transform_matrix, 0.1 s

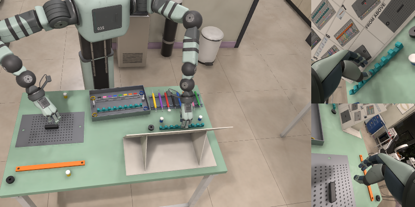R 411 -369 135, 0 2 -100, 94 34 1, 23, tips 13 21 105, 20 57 105, 5 57 105, -8 34 55. L 620 183 46, 1 0 -100, -94 33 -1, 23, tips 13 -22 105, 20 -57 105, 5 -57 105, -8 -34 56. Base. Camera 1139 -371 1048, -52 38 -77, 47 87 11
right matrix: -0.339 0.941 0.003 0.411 0.941 0.338 0.016 -0.369 0.014 0.008 -1.000 0.135; gripper: 0.023; thumb: 0.013 0.021 0.105; index: 0.020 0.057 0.105; middle: 0.005 0.057 0.105; ring: -0.008 0.034 0.055
left matrix: -0.334 -0.943 0.010 0.620 -0.943 0.334 -0.003 0.183 -0.001 -0.011 -1.000 0.046; gripper: 0.023; thumb: 0.013 -0.022 0.105; index: 0.020 -0.057 0.105; middle: 0.005 -0.057 0.105; ring: -0.008 -0.034 0.056
base: 0.000 0.000 0.000

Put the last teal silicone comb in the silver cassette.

right matrix: -0.339 0.941 0.003 0.411 0.941 0.338 0.016 -0.368 0.014 0.008 -1.000 0.135; gripper: 0.024; ring: -0.008 0.034 0.056
left matrix: -0.333 -0.943 0.012 0.618 -0.943 0.333 -0.005 0.191 0.001 -0.013 -1.000 0.034; thumb: 0.013 -0.021 0.105; ring: -0.008 -0.033 0.055
